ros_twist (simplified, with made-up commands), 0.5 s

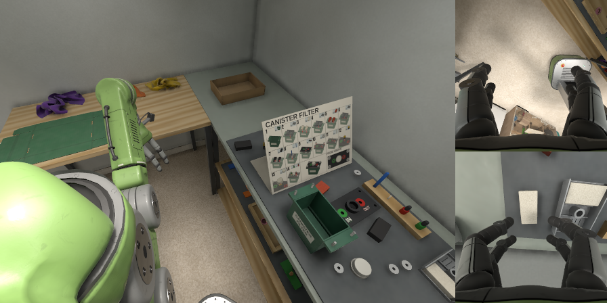R 476 -602 905, 0 0 -100, 55 84 0, 55, tips 18 -35 146, 18 36 146, -18 36 146, -18 -36 146. L 383 506 988, 0 0 -100, 0 -100 0, 126, tips 18 74 147, 18 -74 147, -18 -74 147, -18 74 147. Base. Camera 103 36 1526, 60 31 -74, 46 -89 0

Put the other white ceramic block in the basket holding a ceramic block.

right_twist: {linear: {x: -0.027, y: 0.010, z: -0.051}, angular: {x: 0.00, y: 0.00, z: 0.00}}
right_gripper: {position: 0.055}
right_thumb: {thumb_x: 0.000, thumb_y: 0.000, thumb_z: 0.000}
right_index: {index_x: 0.000, index_y: 0.000, index_z: 0.000}
right_middle: {middle_x: 0.000, middle_y: 0.000, middle_z: 0.000}
right_ring: {ring_x: 0.000, ring_y: 0.000, ring_z: 0.000}
left_twist: {linear: {x: 0.000, y: 0.001, z: 0.000}, angular: {x: 0.00, y: 0.00, z: 0.00}}
left_gripper: {position: 0.126}
left_thumb: {thumb_x: 0.000, thumb_y: 0.000, thumb_z: 0.000}
left_index: {index_x: 0.000, index_y: 0.000, index_z: 0.000}
left_middle: {middle_x: 0.000, middle_y: 0.000, middle_z: 0.000}
left_ring: {ring_x: 0.000, ring_y: 0.000, ring_z: 0.000}
cmd_vel: {linear: {x: 0.000, y: 0.000}, angular: {z: 0.000}}
